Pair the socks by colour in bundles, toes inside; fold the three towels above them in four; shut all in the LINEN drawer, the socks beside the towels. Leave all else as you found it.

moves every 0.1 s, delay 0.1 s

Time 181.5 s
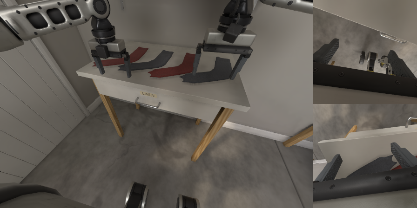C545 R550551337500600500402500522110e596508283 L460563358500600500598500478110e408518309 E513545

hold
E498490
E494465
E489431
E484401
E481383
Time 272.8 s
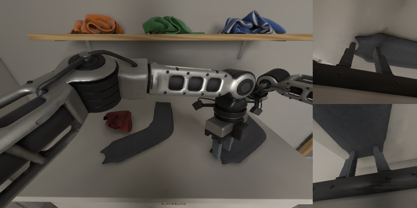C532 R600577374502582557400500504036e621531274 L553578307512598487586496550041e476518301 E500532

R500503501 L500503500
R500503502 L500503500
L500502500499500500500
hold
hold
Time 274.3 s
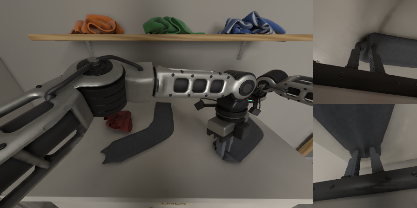C532 R600577375503581558400500504022e621531275 L555579309512598487587496550016e479520300 E500532

L502503501499500500495
R501505500499500500495
L500503500500500500497
R501505500499500499496
L500503500500500501497
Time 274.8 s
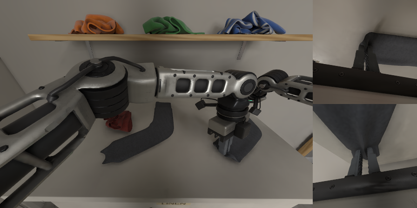C532 R600577375502581558400500504008e621531275 L556579309512598487587496550006e479520300 E500532

R501505500499500500497
hold
R501505500499500500497
hold
L500503500499500500505
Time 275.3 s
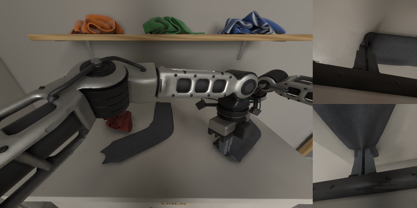C532 R600577375502581558400500504003e621531275 L556579309511598487587497550004e480520299 E500532

hold
hold
R501505500499501500505
hold
hold
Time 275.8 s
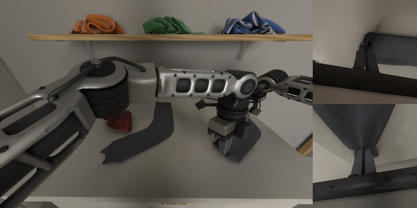C532 R600577375503582558400500505003e621531275 L556579309512598486587497550004e480520300 E500532

R500494498500499499500 L499492498
R499483496502499499500 L498481497500501501500
R499474496503500500500e504490493 L498474497e499483495
R498473495503500500500 L498473497
R493475494503499500500 L493474495
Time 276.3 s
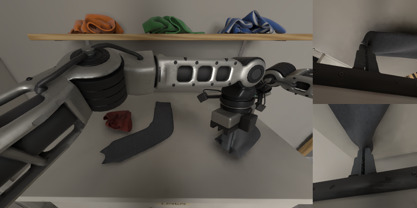C532 R599569373503580560400500504003e622529273 L555570308511598486587497549004e479516298 E500532

R488476494503499500500 L488475493
R486475493503499500500 L486475493
R486475493503498500500 L487476493
R486476493503498500500 L487476492
R484478494503499500500 L485478493
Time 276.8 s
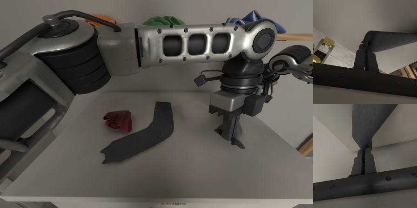C532 R593555369501576565400500501003e623526270 L549556304511598486587497549004e473508298 E500532

R479487496 L479487495
R474496498 L475496498e474492504
R472501499 L473500499
R471502499 L472501499
R471502499 L472501499
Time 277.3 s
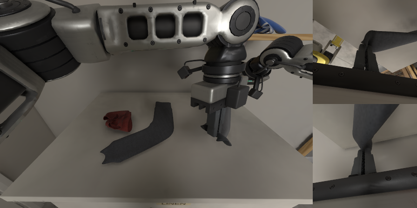C532 R580551368501575566400501501003e621523273 L536552302511598487587497549004e460503300 E500532

R472501499 L473501499
R472501499 L473500499
R472501499e488492513 L472500499
R471501500 L472501499
R471500499 L472501499
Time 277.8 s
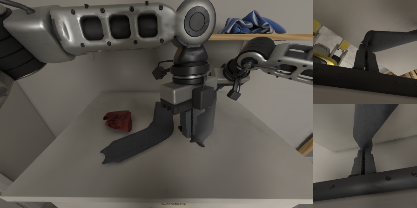C532 R564552367501575566400501501003e615520280 L520552301511598486587497549004e444503301 E500532

R472501499 L473501499e473499496
R472501499 L473500499
R472501499 L472500499
R472501499 L472500499
R472501499 L472500498
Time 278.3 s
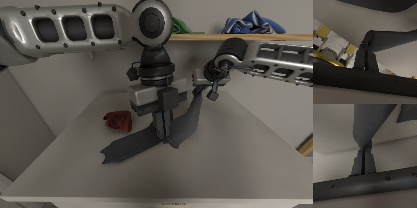C532 R548552366501575566400501501003e607518288 L505552301511598486587497549004e429504299 E500532

R472500499 L472501498
R472500499 L473501499
R471501499 L473500499
R471501499 L472500499
R474501499 L474501499e477502487
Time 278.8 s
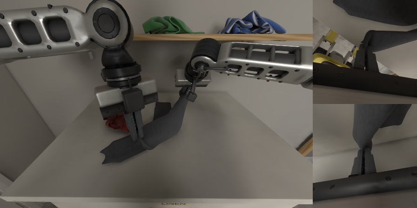C532 R532552366501575566400501501003e596516295 L490552300511598486587497549004e415507295 E500532

R484500500 L485501499e488500492
R495500500 L495500500
hold
hold
hold
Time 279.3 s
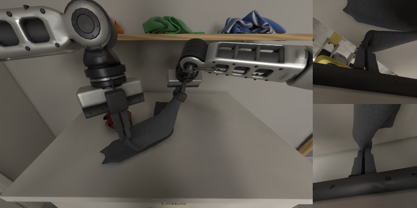C532 R526553366501575566400501501003e591515298 L484553300511598486587497549004e408507291 E500532

hold
hold
hold
hold
hold
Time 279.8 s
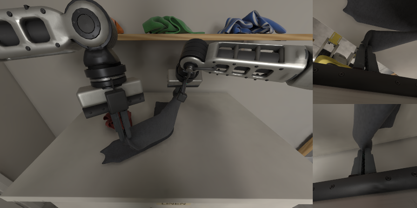C532 R526553366501575566400501501003e591515298 L484553300511598486587497549004e408507291 E500532

R500504500498500500500 L500505499
R500509500497500501500 L500511499501499499500
R500511501496500501500 L500514500
R499510501496500500500 L499513500
R495510503 L496511503
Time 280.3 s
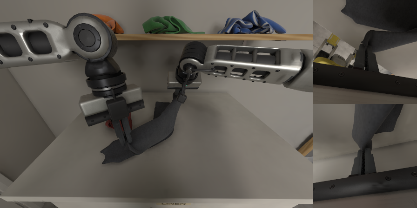C532 R526556366500578562400500501003e591516299 L484557300512598487587496550004e407509291 E500532

R491509506 L491509506
R489509507 L489508507
R489508507 L488508507
R488508507 L489508507
R489508507 L489508506
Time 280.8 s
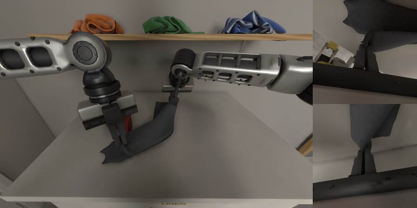C532 R521561369501579561400500501003e585519302 L479562303512598487587496550004e404513290 E500532

R491509506 L490509506
R492510505 L491510505
R492510505 L492510505
R491510504 L492510505
R492510505 L492510505
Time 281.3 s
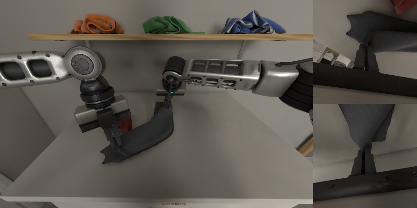C532 R516566372501579561400500501003e580521304 L474567306512598487587496550004e400517289 E500532

R493510505 L493511505
R494512504 L494512505
R494514503 L495514503
R495515503 L495515503
R495514503 L495514503e497503498
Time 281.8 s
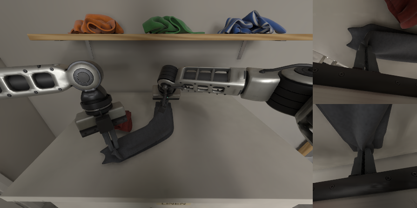C532 R512573375501579562400500501003e575525306 L470574308512598487587496550004e397521288 E500532

R497508502 L497508502
hold
L500500500
R500501500
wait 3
R500500500500500500540 L500500500500500500540
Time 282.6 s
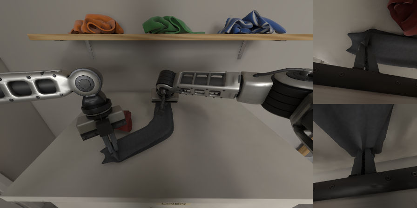C532 R511576375501579562400500501003e574527307 L469577309512598487587496550004e397521287 E500532

R500500500500499500540 L500500500500500500540
R500500500500500500540 L500500500500500500540
R500500500500500500513 L500500500500500500513
hold
hold
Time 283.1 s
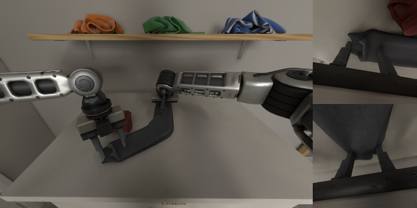C532 R511576375500579562400500500049e574527307 L469577309512598487587496550055e397521287 E500532

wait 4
R502490494 L499494499503500501500
R503480488 L498487499505500502500
R504475486500501501500 L499484499506500503500
R506478487 L499487499506500502500
R516486487498503500500 L499492499504500501500
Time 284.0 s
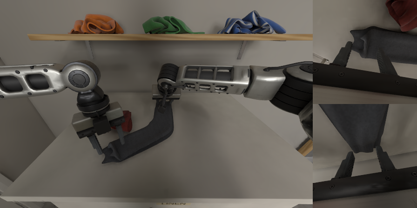C532 R513569371500579562400499501049e577523305 L469573309509599493587495550055e396519286 E500532

R527493486497505500500 L499497499502500501500
R532496487497505500500 L500499500502500501500
R533497487497505500500e525494488 L500499499502500500500
R532497487497506500500
R533496487497506500500 L500500500501500500500
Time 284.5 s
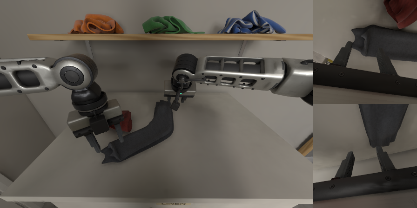C532 R526564364504581558400499508049e589519300 L468570308508600499587494549055e396517285 E500532

R533497487496506501500 L500500500502500500500
R533496487496506501500 L499499499502500500500
R532496486497506500500 L499499499502500500500
R532497486497506500500
R533497487497506500500 L500500500502500500500
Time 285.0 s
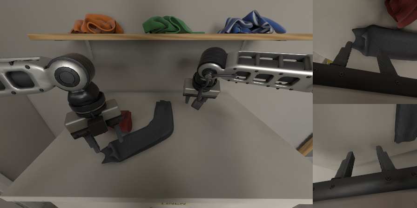C532 R545562356510585552402499520049e602518292 L468570308508600502587492549055e395517284 E500532

R530496488497505500500
R518498492
R506500498499501500500
L499500500
hold
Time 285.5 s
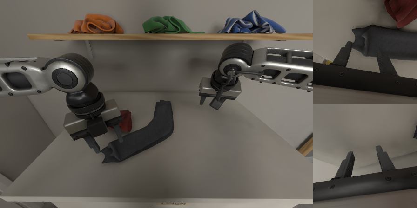C532 R557561351513587548404499527049e610519285 L468570308508600504587491549055e395517284 E500532

L500501500
L499506500500500501500
L498512500
L498514500500499501500
L498513500500499501500
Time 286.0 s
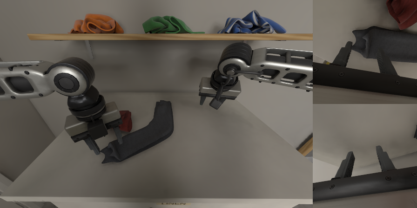C532 R557561351513587548404500527049e610519285 L467573308507600504587492549055e395518284 E500532

L499509499
L499506499
L500504500
L500504500
L500504500
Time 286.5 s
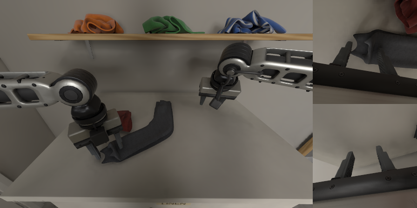C532 R557561351513587548404500527049e610519285 L467577308506600504586493550055e394520285 E500532

L500504500
hold
hold
hold
L501500501499500501495
L502501501
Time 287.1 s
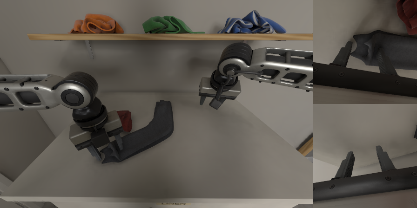C532 R557561351513587548404500527049e610519286 L467579308506600504587493550055e394521285 E500532

L503501502500500500495
L503501502500500500500
L502501501499500501495
L502501501
L502501501500500501495
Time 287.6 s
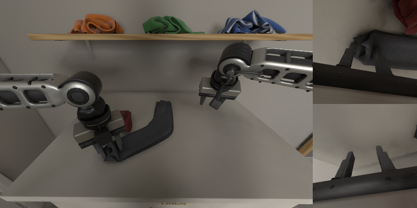C532 R557561351513587548404500527049e610519285 L468579308505600503587494550041e396520287 E500532

L503501501
L503501501499500500495
L502502502
L502502502499501501495
L503502501
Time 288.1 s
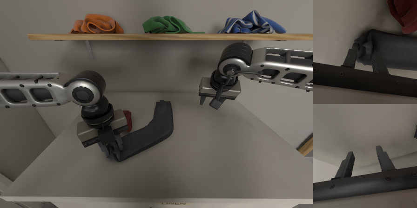C532 R557561351513587548404500527049e610519286 L469579309505600502587495550030e398520288 E500532

L502502501500500501495
L502502501
L502503501499500501495
L502503501e505497503
L501503501499500501495
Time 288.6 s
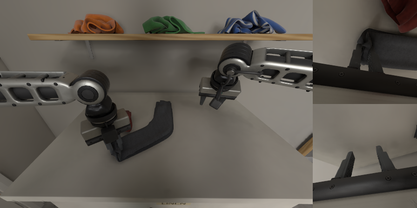C532 R557561351513587548404500527049e610519286 L471579310503600502587496549015e400520290 E500532

hold
L499503500500500500497
hold
L499503499499500500497
hold
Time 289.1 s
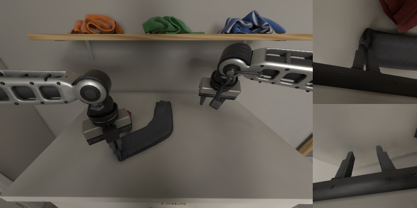C532 R557561351513587548404500527049e610519286 L471579310503600502587496549007e400519290 E500532

hold
hold
hold
L499503499500500501505
hold
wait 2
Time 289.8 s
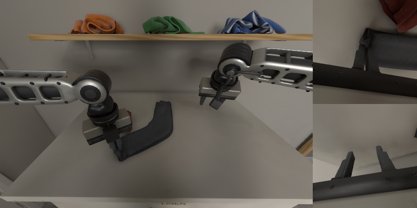C532 R557561351513587548404500527049e610519286 L471579310503600502587496549006e400519290 E500532

L501496500498499501500
L502490501498498502500
L503486503499498502500
L504484503499499502500
L506486504498500503500
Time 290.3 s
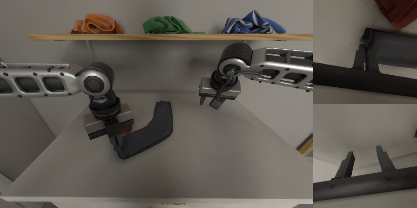C532 R557561351513587548404500527049e610519286 L472574311500600500586500551005e402517291 E500532

L508489505498500503500
L509490505498500503500
L509490505498500503500
L509490505498500503500
L508491506498500504500
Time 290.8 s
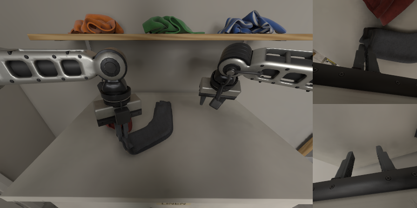C532 R557561351513587548404500527049e610519285 L477568314495600496586507551005e410513295 E500532

L510494506498500504500
L511496507499500503500
L511497507499500503500
L511497507498500503500
L511498507498500503500
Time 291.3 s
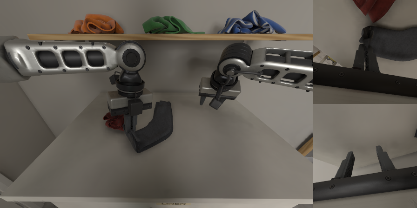C532 R557561351513587548404500527049e610519286 L483565317488599493585514550005e420511299 E500532

L510498506498500503500
L506499503
L502500501
hold
hold
L505501503499500502500
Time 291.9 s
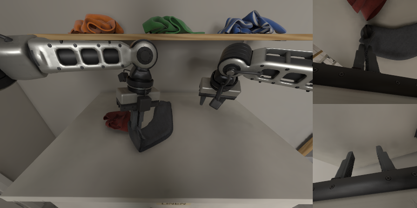C532 R557561351513587548404500527049e610519285 L486564319485598490585518550005e426510301 E500532

L509503505498500504500
L511504507498500504500
L510504507499500504500
L510504506499500504500e520499503
L510504506498500504500e520500503
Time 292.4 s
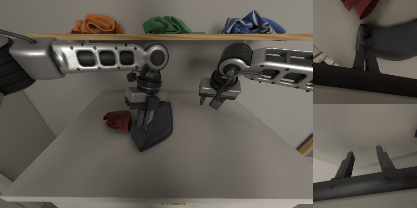C532 R557561351513587548404500527049e610519285 L491566322479597488584524549005e435511303 E500532

L511506506498500504500e520503503
L510509506498500504500
L511510507498500503500
L510511507498500503500
L507510505498500503500
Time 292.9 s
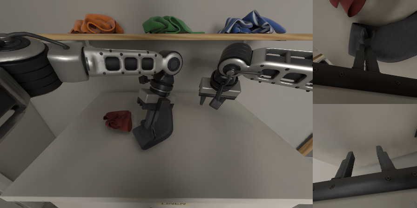C532 R557561351513587548404500527049e610519286 L496569326472595484582532548005e446513305 E500532

L505509503499500503500
L505509502
L504508502499500502500
L502504502
hold
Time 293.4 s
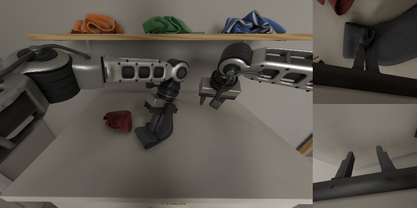C532 R557561351513587548404500527049e610519285 L500575328468593481580537547005e453517306 E500532

hold
hold
L500500500500500500522
hold
hold
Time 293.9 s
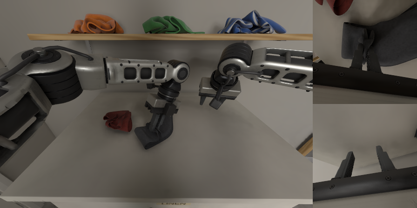C532 R557561351513587548404500527049e610519286 L500575328467593481580538547025e453517306 E500532

hold
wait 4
L503495501501500498500
L506489503502500496500
L507486504502500496500
L506486503502500495500
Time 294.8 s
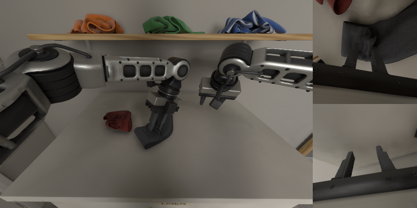C532 R557561351513587548404500527049e610519285 L501572328470594482581535548027e453516306 E500532

L501487500504500493500
L495486497505500491500
L492485495506500491500
L491486494506500491500e469488494
L489492493505500491500
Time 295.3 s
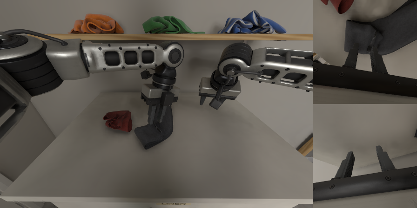C532 R557561351513587548404500527049e610519285 L501565328483598490585519550027e444511304 E500532

L487499492504500492500
L486501492504500492500
L485501491504500492500
L485501491504500492500
L487501492504500493500
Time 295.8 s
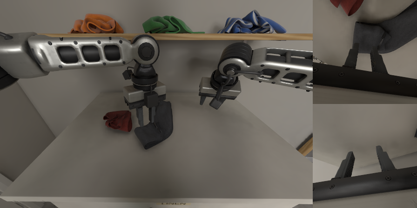C532 R557561351513587548404500527049e610519285 L493563324499600500586501551027e425510301 E500532

L492501495503500496500
hold
L500500500
hold
L500501500500500500513
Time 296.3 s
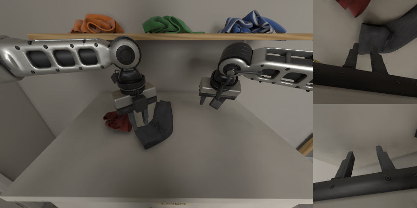C532 R557561351513587548404500527049e610519285 L490563321506600504586492551027e417511298 E500532

L500507500500500499500
L499514500501500497500
L499517500502500496500
L499516499502500496500
L500515499
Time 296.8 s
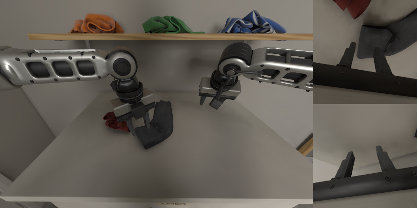C532 R557561351513587548404500527049e610519285 L489569321511599506586488550040e415514298 E500532

L500514500
L500513500e500502501
L500512500
L500508500
L500505500
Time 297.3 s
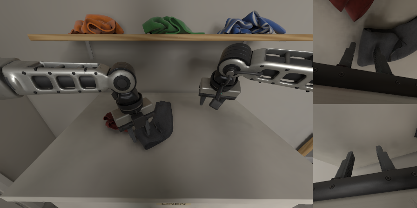C532 R557561351513587548404500527049e610519286 L489577321512599506585486550040e413518298 E500532

L500503500
L500503500
L500503500
L500503500
hold
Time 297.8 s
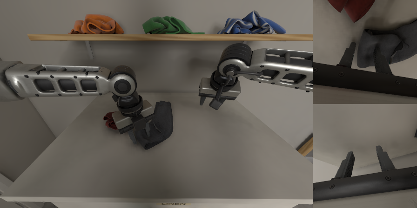C532 R557561351513587548404500527049e610519286 L489578321512599507585486550040e413519298 E500532

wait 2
L501502500500500501495
L501502501
L502501501499500501500
L501502501499500501495
L501502501499500501500
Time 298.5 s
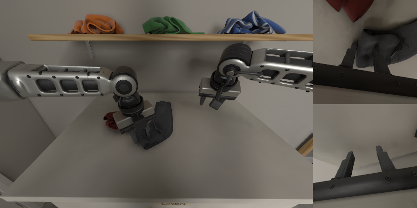C532 R557561351513587548404500527049e610519286 L490578321511599506586487550035e414519299 E500532

L501502501499499501495
L502502501
L501503501499500502495
L501503501
L501503501499500501495
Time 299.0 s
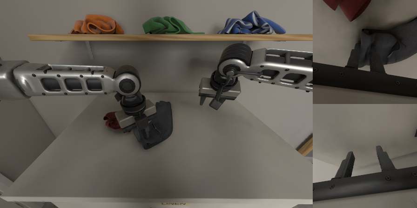C532 R557561351513587548404500527049e610519286 L491578322510599506585489551021e416519300 E500532

L501503501499500501500
L501503501499500502495
L502503501
L501504501499500501496
hold
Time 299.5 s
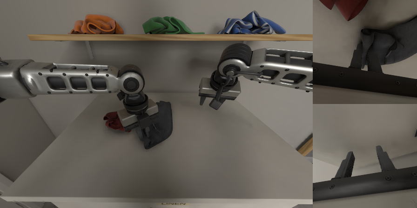C532 R557561351513587548404500527049e610519286 L492578323508600505586491551013e418518301 E500532

L500504500500500501497
hold
hold
hold
L500504500499500500497
